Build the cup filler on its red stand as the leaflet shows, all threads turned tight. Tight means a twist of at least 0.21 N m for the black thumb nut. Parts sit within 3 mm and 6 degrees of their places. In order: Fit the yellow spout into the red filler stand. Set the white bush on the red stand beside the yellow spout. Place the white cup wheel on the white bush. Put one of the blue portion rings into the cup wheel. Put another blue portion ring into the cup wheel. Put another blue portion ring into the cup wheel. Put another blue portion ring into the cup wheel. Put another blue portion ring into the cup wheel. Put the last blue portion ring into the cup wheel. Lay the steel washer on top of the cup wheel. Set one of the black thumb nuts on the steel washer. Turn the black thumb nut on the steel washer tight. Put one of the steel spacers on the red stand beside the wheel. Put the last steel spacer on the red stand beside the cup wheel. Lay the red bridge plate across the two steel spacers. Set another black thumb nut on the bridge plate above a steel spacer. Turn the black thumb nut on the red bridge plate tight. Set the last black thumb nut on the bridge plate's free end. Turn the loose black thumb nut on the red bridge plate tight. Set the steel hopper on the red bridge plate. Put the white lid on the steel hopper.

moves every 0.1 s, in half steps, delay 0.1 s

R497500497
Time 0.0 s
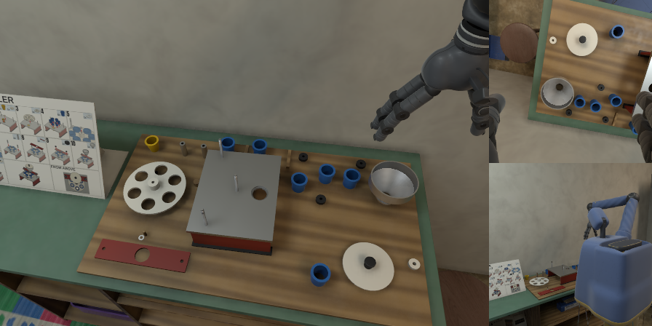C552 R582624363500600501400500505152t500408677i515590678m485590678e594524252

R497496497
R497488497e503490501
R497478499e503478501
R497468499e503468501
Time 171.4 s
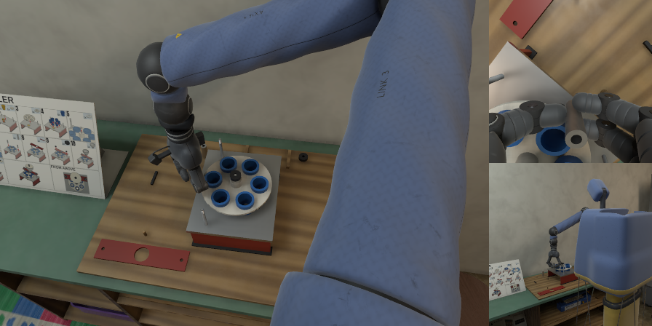C552 R460686380500600502449498586004t500485658i515511660m485512660e557556360

R526458412497480499500e536468476
R521468424497480499500e531476479
R515484443497484499500e518484486
R510496459497488499500t500504498i500497499m500495497
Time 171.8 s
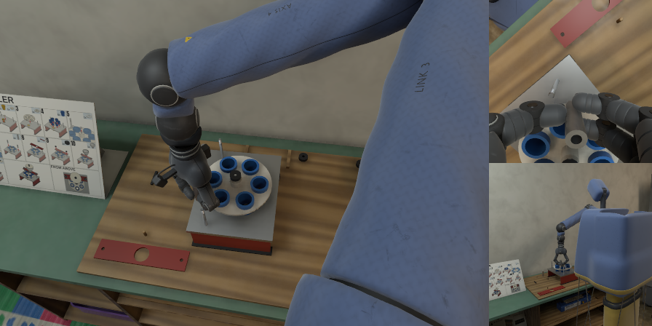C552 R465678364500600502438498579004t500485658i515511660m485512660e565549355

R503502478
hold
hold
hold
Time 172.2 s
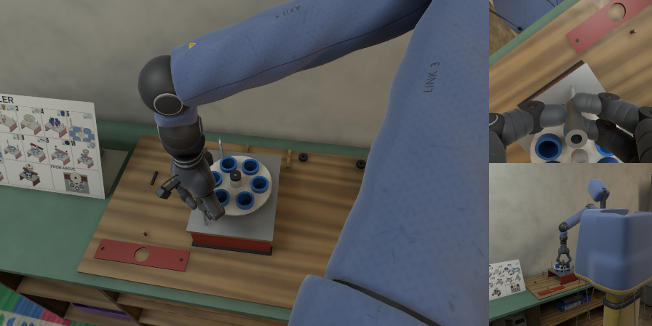C552 R467676356500600501433499574004t500485658i515511660m485512660e566548354

R497506497504500501500
R497512497509500503500
R499512496
R499508496
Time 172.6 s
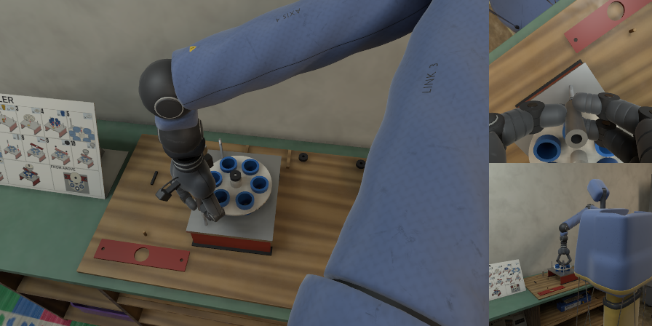C552 R467678357499600504433496574004t500485658i515511660m485512660e566549354

R497508499
R497510499
R499510498
R499508496
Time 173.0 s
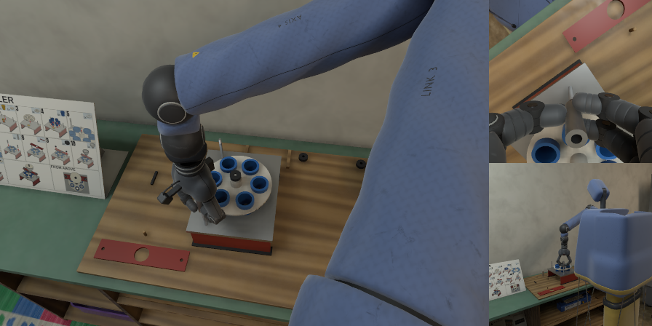C552 R467680356499600505433495574004t500485658i515511660m485512660e567551354

R499508496
R497508497
R497506499
hold
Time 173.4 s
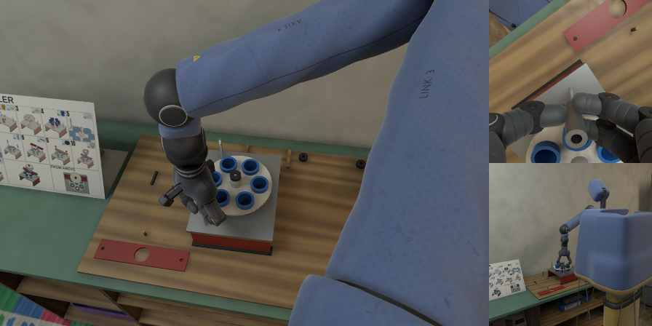C552 R467681356499600505433495574004t500485658i515511660m485512660e567552354

hold
hold
R497512497
R497524497
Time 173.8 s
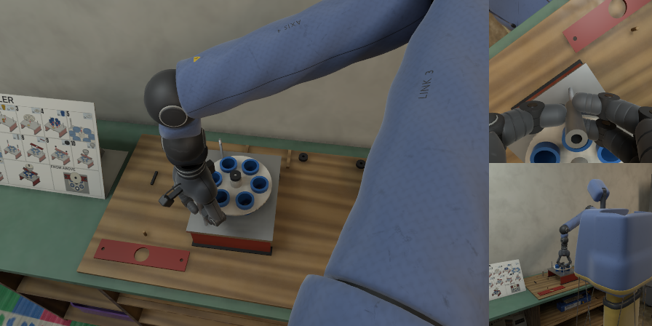C552 R467682357499600505433495574004t500485658i515511660m485512660e567553354

R497532499
R497538499
R499542496e496526506
R497542499e496524506
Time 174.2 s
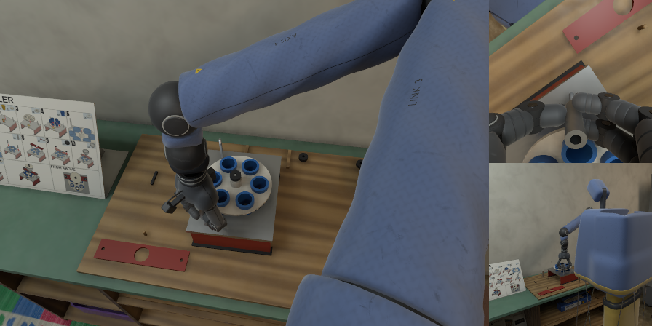C552 R467689356499600505433496574004t500485658i515511660m485512660e566558356

R497536497
R499530496
R499524498
R497518499
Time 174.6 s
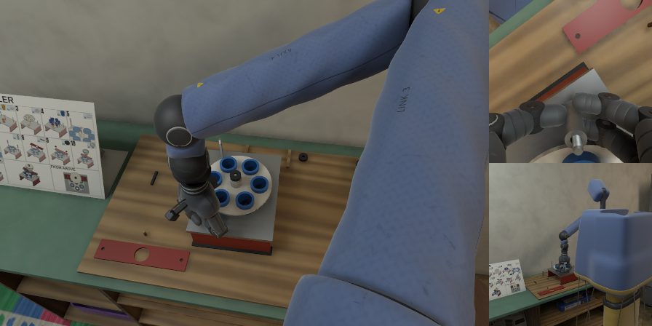C552 R467697356499600505433496574004t500485658i515511660m485512660e565563357

hold
hold
hold
Rt500502499i500498499m500497498
R499498498t500501500i500499500m500499500
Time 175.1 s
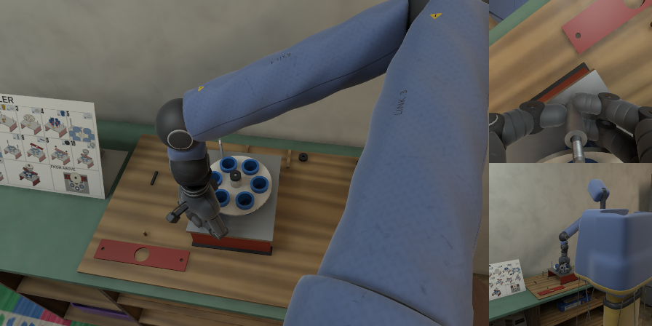C552 R467698356499600505433496574004t500485658i515511660m485512660e564565358

R499496498t500498500i500502500m500502500
R497494499t500497500i500503500m500503500
R497484497t500496500i500504500m500504500
R497470497t500492500i500510500m500508500
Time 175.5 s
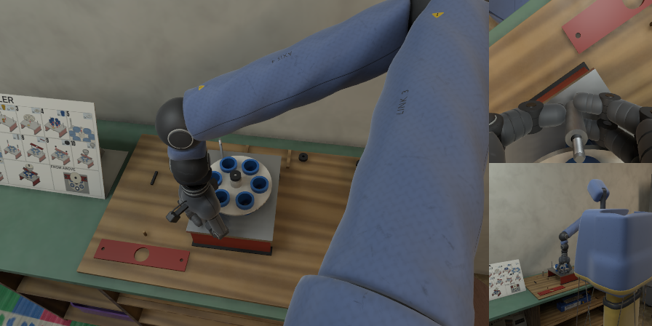C552 R467698356499600505433495574007t500483658i515513660m485514660e565564357

R497450499t500495500e511458490
R499434503500498500500i500506500e512446486
R495422518500494500500e509438482
R493418538499492498500
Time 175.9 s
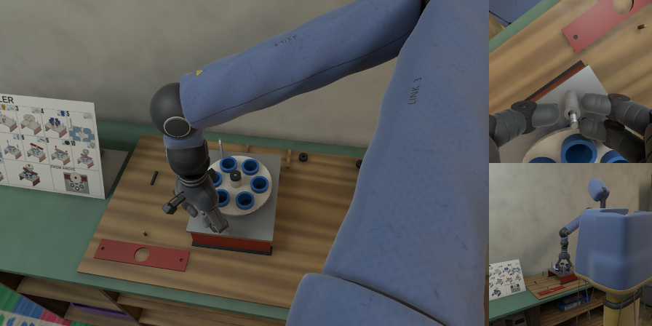C552 R467689357498600505433495574021t500477658i515521660m485521660e566556355

R491430564499488498500
R489452583499484498500
R489476594499482498500e486482502
R488494599499482498500e473486509
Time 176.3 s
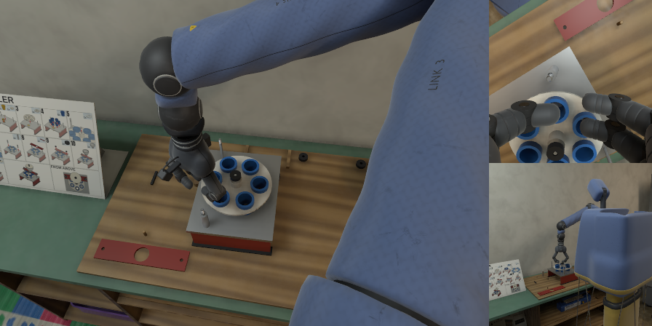C552 R466672370499600505426496567022t500477658i515522660m485522660e566546353

R487504603499482498500e469498514
R487510603500484500500e466508518
R489514601502484499500e464512520
R489516601502482499500e457514523
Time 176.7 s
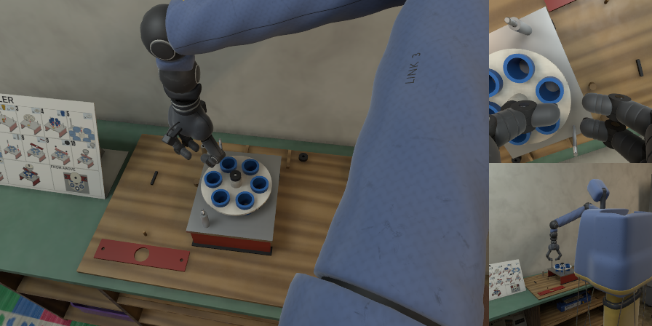C552 R464672392499600503418498557022t500477658i515522660m485522660e559545356

R488522599502482499500e451516524
R488530599502482499500e447516524
R488542592502482499500
R489556583502482499500
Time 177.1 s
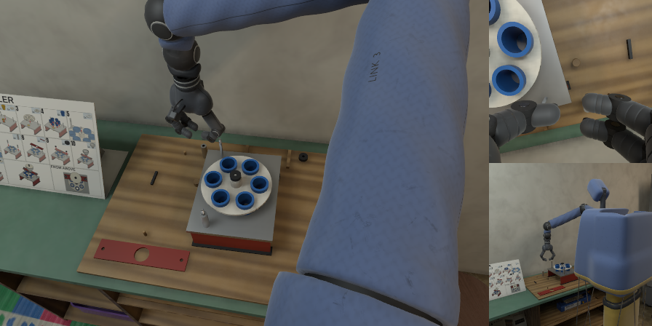C552 R462677414499600502411499545022t500477658i515522660m485522660e549548361

R492572566502482499500
R495584548502482499500e453554524
R496586527502484499500e462552519
R497578509502484499500e473544513
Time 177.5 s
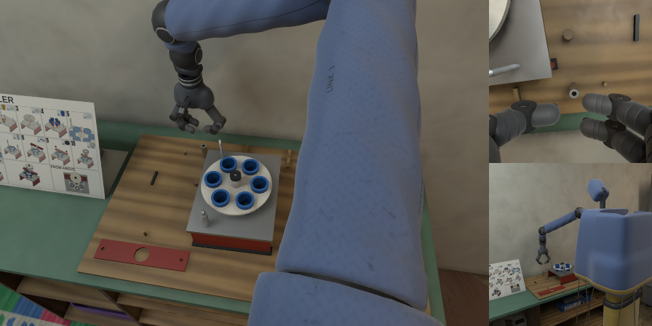C552 R460691430500600500406499533022t500477658i515522660m485522660e537558367

R497560499502486499500
R499540498502490499500
R499524496
hold
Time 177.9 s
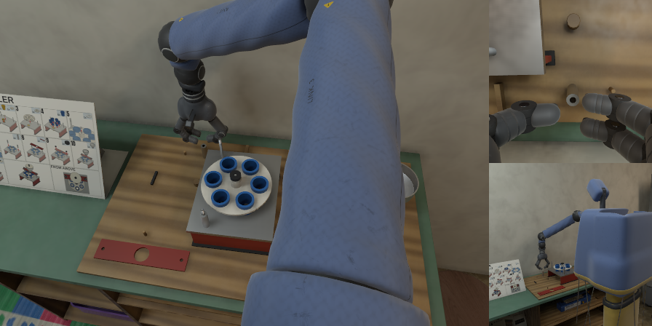C552 R460704431500600500403500523022t500477658i515522660m485522660e533565369

R497500497
hold
hold
hold
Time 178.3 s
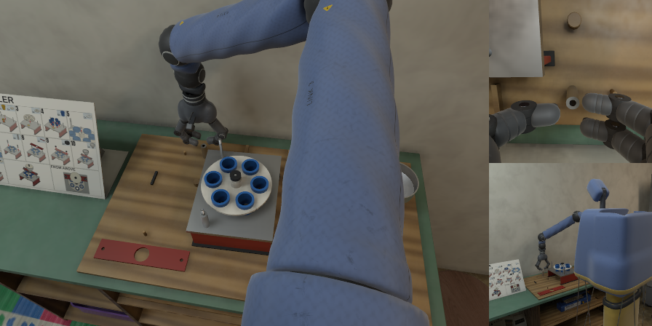C552 R460705431500600501403500523022t500477658i515522660m485522660e533566369

R497514499
R497530499
R499544496
R499550496
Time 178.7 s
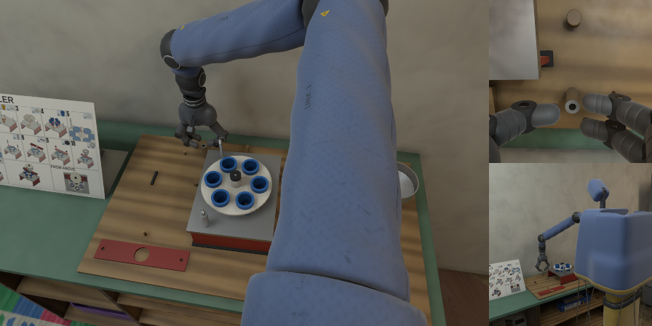C552 R460708431500600501403500523022t500477658i515522660m485522660e533568369

R499548498
R499544498e487524504
R499534498e489518504
R497522499
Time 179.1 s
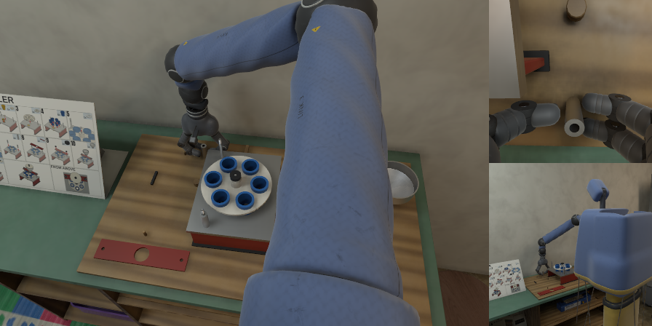C552 R460720431500600500403500523022t500477658i515522660m485522660e531575370

hold
R499506496
hold
hold
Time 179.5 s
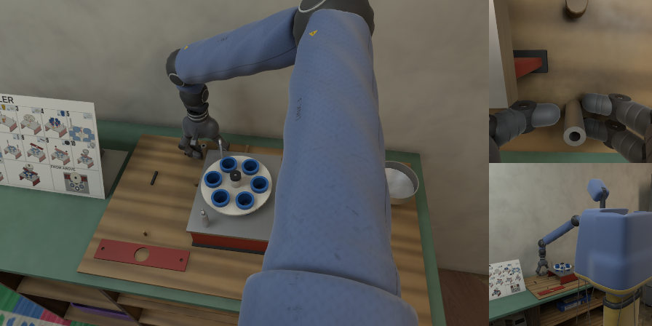C552 R460722431500600501403500523022t500477658i515522660m485522660e530577370

Rt500505500i500495499m500495499
hold
Rt500505500i500495500m500495500
Rt500503500i500495500m500495500
Rt500503500i500495500m500495500
